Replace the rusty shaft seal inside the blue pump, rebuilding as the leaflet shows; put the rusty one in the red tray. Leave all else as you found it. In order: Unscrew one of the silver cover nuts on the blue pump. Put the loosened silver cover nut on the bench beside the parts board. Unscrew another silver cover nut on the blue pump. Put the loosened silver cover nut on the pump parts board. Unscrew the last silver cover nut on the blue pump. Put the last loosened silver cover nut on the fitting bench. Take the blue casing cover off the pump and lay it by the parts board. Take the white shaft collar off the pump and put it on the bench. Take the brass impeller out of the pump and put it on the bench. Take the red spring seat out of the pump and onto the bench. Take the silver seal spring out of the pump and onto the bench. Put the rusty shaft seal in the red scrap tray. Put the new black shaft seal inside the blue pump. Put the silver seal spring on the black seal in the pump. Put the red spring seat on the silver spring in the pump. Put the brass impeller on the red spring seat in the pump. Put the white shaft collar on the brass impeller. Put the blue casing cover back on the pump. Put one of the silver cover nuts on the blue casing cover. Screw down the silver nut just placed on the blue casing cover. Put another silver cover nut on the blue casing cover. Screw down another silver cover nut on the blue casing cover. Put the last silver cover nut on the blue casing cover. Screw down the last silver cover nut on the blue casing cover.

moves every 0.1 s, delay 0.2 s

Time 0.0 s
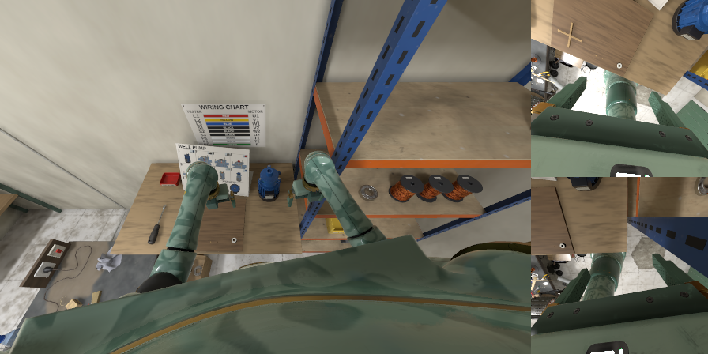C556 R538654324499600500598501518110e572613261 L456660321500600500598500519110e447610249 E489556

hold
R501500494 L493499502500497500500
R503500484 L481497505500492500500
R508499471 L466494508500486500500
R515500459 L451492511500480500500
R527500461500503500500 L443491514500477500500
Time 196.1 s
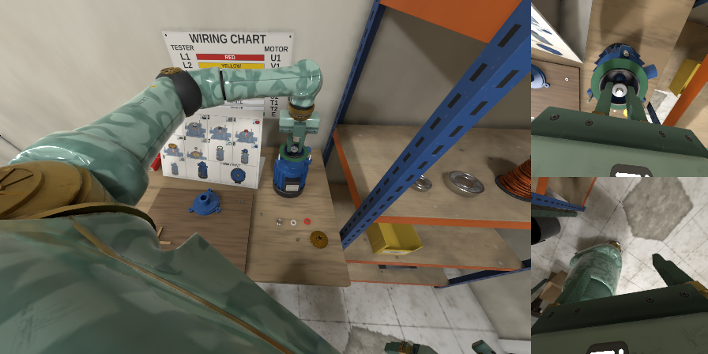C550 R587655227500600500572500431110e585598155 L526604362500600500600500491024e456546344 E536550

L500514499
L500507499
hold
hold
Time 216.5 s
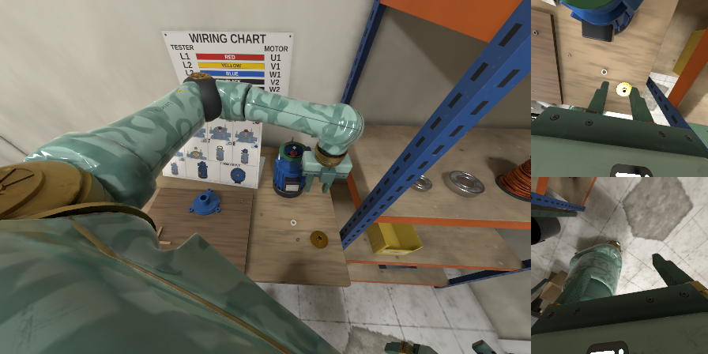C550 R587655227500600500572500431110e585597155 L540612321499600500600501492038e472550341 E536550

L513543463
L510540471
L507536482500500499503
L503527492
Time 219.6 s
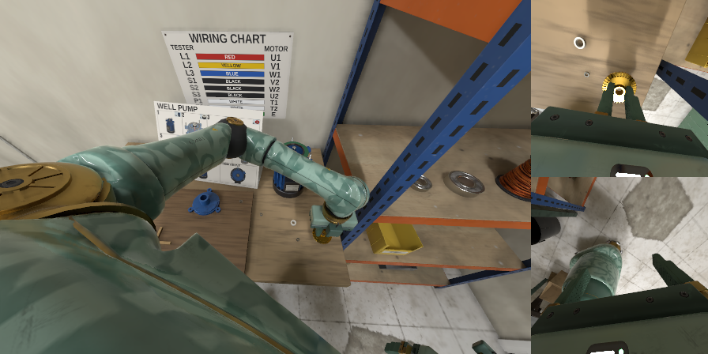C550 R587655227500600500572500431110e584597155 L546628306501600500600499492019e481561335 E536550

L486455537e477473512
L485455540
L485455541
L485456541
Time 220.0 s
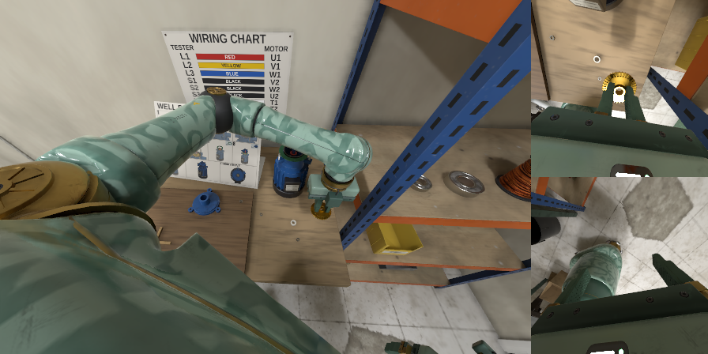C550 R588656227500600500572500431110e584598155 L541610321501600500600499492019e471549341 E536550

L485458543
L483469547
L481482552
L480493555
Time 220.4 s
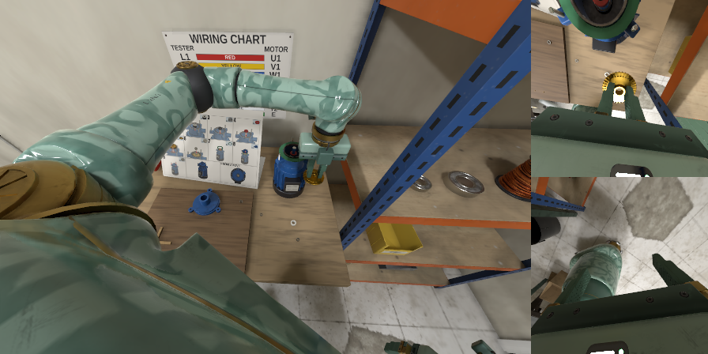C550 R587656227500600500572500431110e584598155 L535594337501600500600499491019e462539343 E536550

L480499554
L485504537
L492505518
L498504506
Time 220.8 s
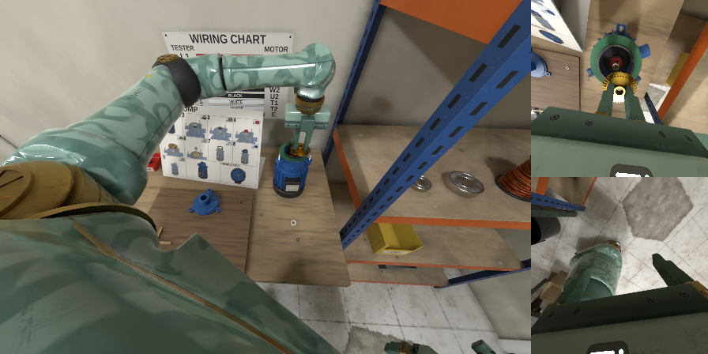C550 R587656227500600500572500431110e584598155 L527592359500600499600500492019e456540344 E536550

hold
hold
hold
hold
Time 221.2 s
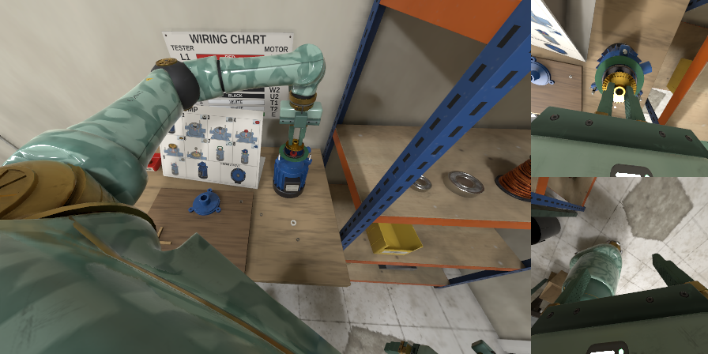C550 R587656227500600500572500431110e584598155 L526593362500600500600500492019e456541344 E536550

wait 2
L500501500
L500503500
L500504500e500507500
L500505499
L500505499
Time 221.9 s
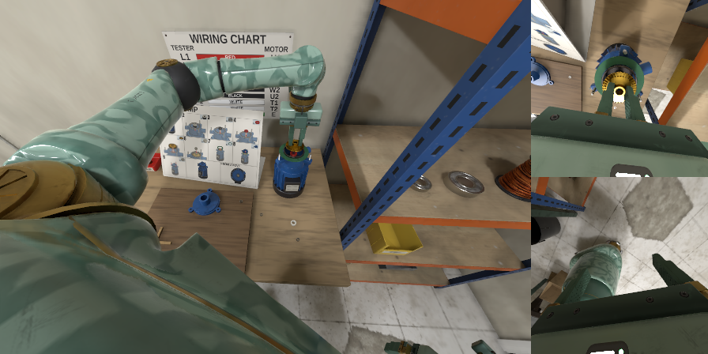C550 R587656227500600500572500431110e584598155 L526595362500600500600500492019e456542344 E536550

L499503500
hold
L500500500
hold
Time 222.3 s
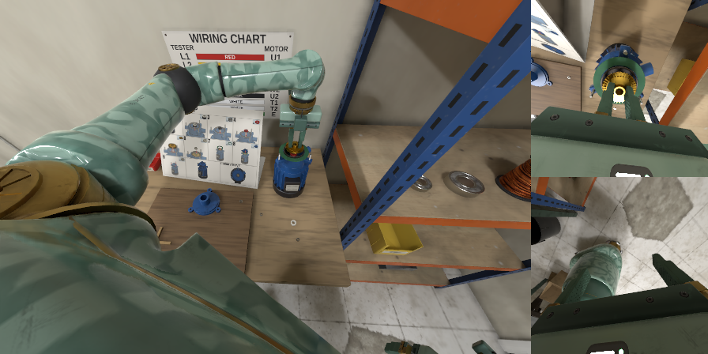C550 R587655227500600500572500431110e585597155 L526596362500600500600500492019e456543344 E536550

hold
hold
L500506500
L500513500
L500513500
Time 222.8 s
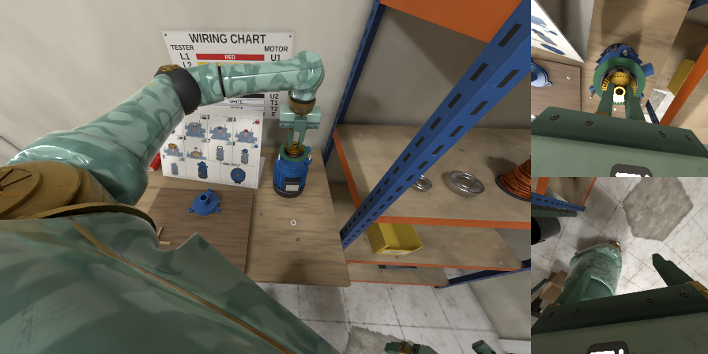C550 R587655227500600500572500431110e585597155 L526597362500600500600500492019e456544344 E536550

L500508500
L500503499
hold
hold
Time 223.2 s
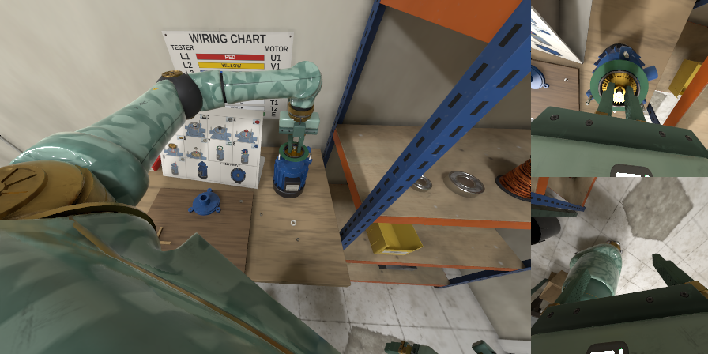C550 R587655227500600500572500431110e585597155 L526601362500600500600500492019e456546344 E536550

L500500500
L500499500500500500515
L500499500500500500512
hold
hold
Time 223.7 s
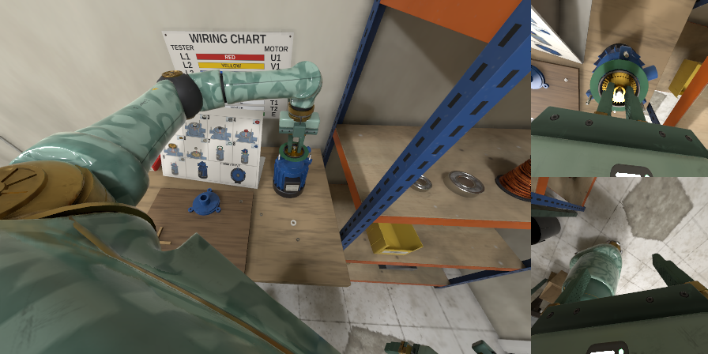C550 R587655227500600500572500431110e585597155 L526601362500600500600500492034e456546344 E536550

L499499499
hold
hold
hold
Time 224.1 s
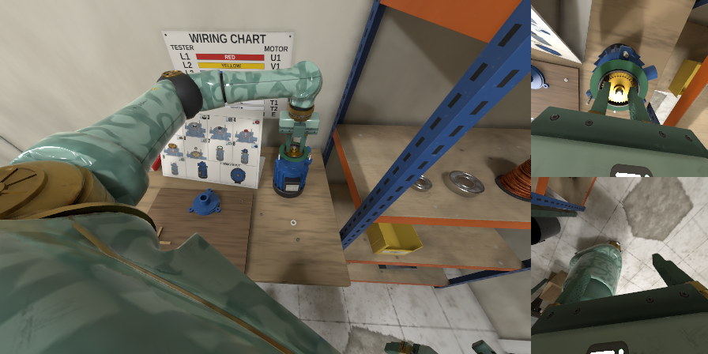C550 R587655227500600500572500431110e585597155 L526601362500600500600500492031e456546344 E536550

L500493500
L500485499
L500478493
L500477483500500500504
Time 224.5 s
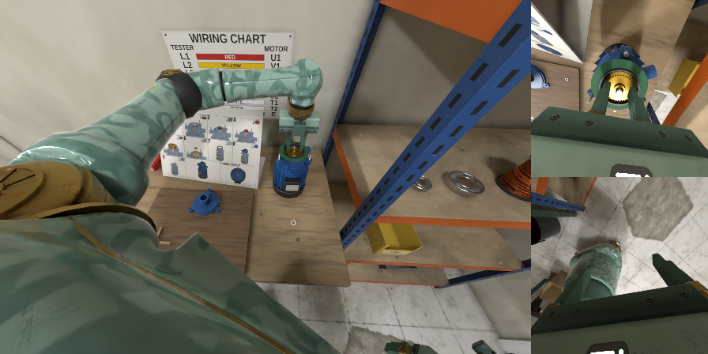C550 R587655227500600500572500431110e585597155 L526598361500600500600500492031e456544344 E536550

L501486463
L501499445
L501513441
L501525446
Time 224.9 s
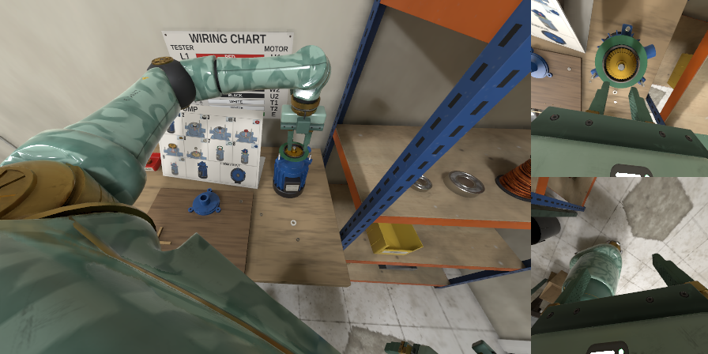C550 R587655227500600500572500431110e585598155 L527593344501600501600499492035e454540344 E536550

L501540453
L500550460
L500554466e509536495
L500553472e508537493
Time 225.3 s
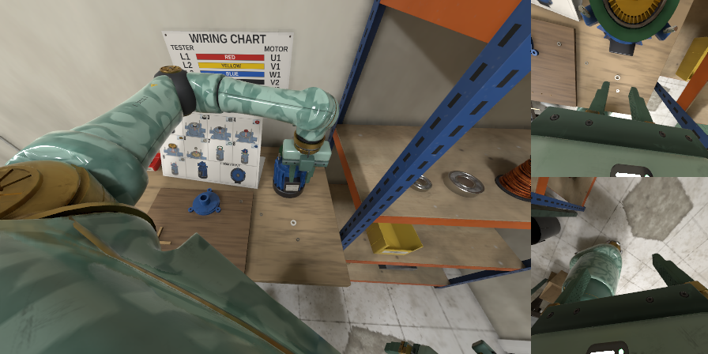C550 R587655227500600500572500431110e585597155 L527611325500600501600500492035e457547343 E536550

L501547482e505532493
L500539493
L500535499
L499533500
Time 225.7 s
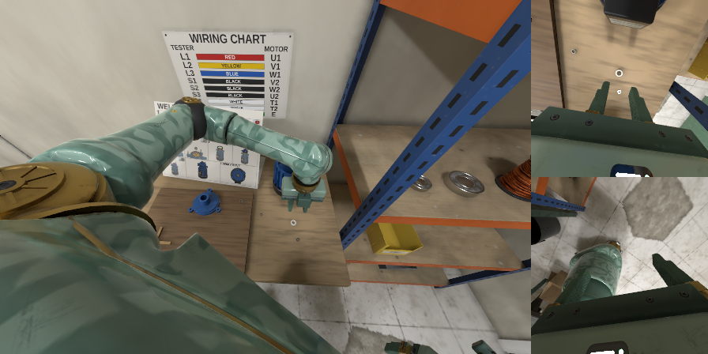C550 R587655227500600500572500431110e584597155 L527629319500600500600500492035e459561341 E536550

L499527500
L500519500
L500510500
hold
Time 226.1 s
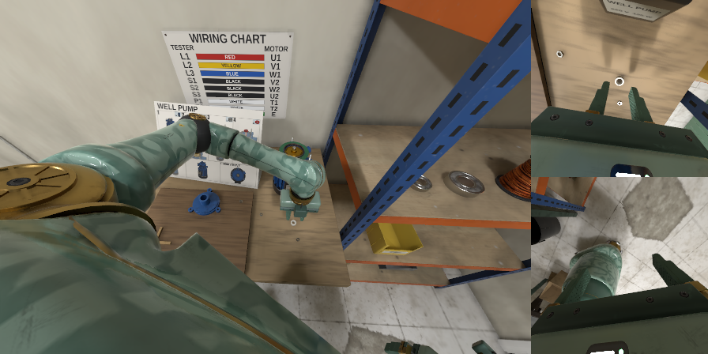C550 R587655227500600500572500431110e585597155 L527640319500600500600500492035e459568338 E536550

hold
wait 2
L500504500
L500508500
L500513499
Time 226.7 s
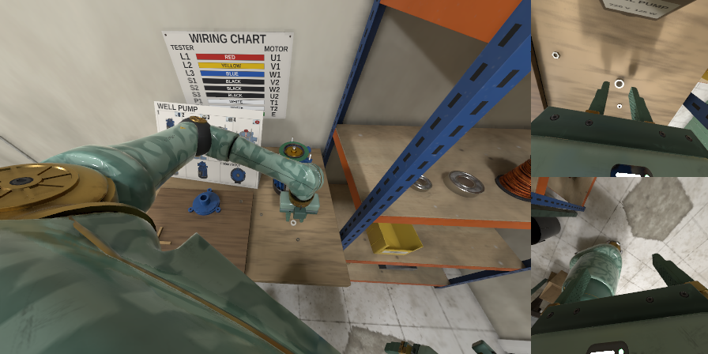C550 R587655227500600500572500431110e585597155 L527642319500600500600500492035e459569338 E536550

L500516499
L500513500
L499507500
hold
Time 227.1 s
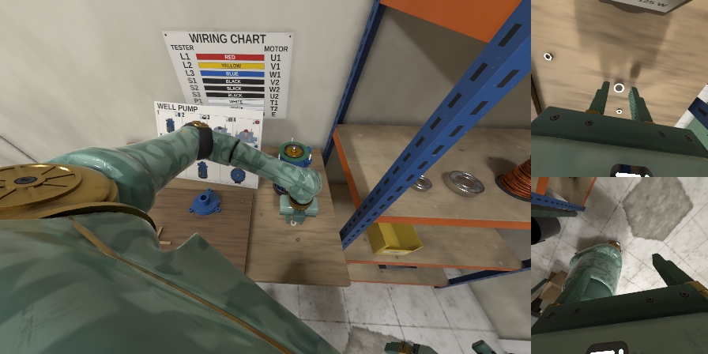C550 R587655227500600500572500431110e585597155 L527647319500600500600500492035e460572336 E536550

L500500500500500500465
hold
hold
hold
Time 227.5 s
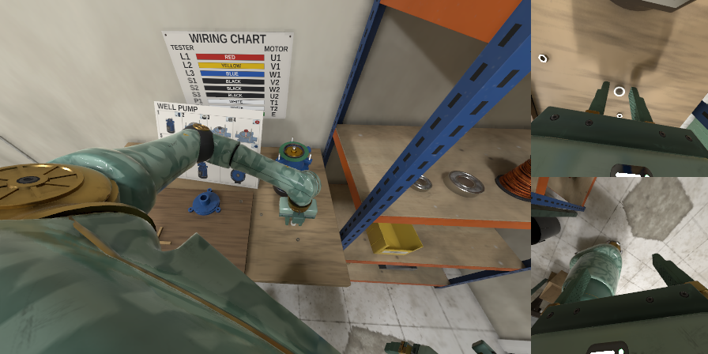C550 R587655227500600500572500431110e585597155 L527649319500600500600500492019e460572336 E536550

hold
hold
L500491500
L500481500
L500469500
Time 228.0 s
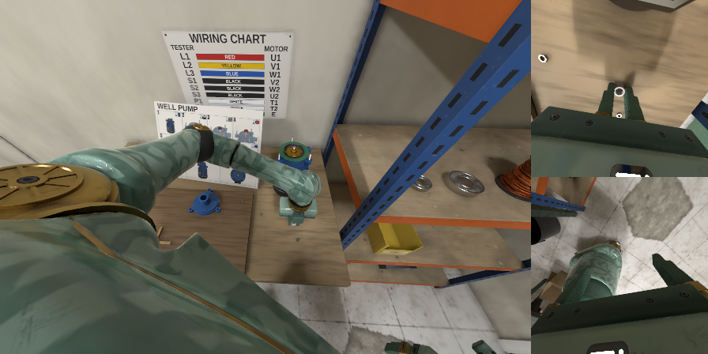C550 R587655227500600500572500431110e585597155 L527647319500600500600500492018e460572336 E536550

L499460500
L499455500
L500454500
L500453505
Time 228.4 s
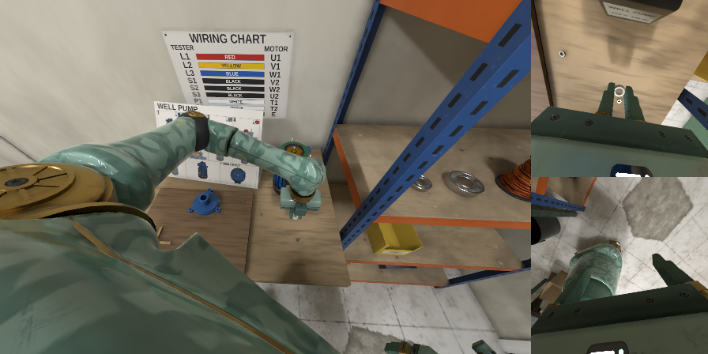C550 R587655227500600500572500431110e585597155 L527629319501600500600499492018e459563340 E536550

L499453511
L499452520
L499451528
L499451533
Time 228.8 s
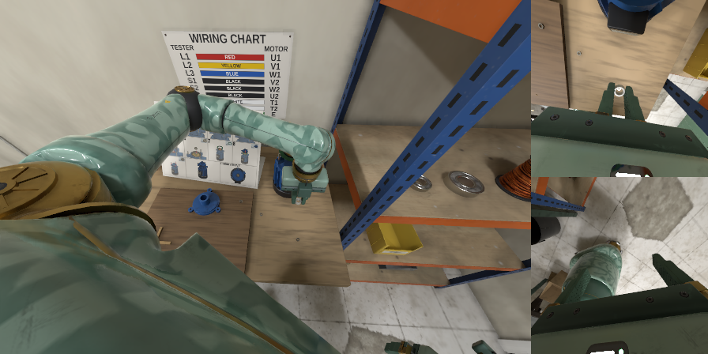C550 R587655227500600500572500431110e585597155 L527611324501600500600499492018e457550343 E536550

L499455535
L500470543
L499487552e499500500
L498498557
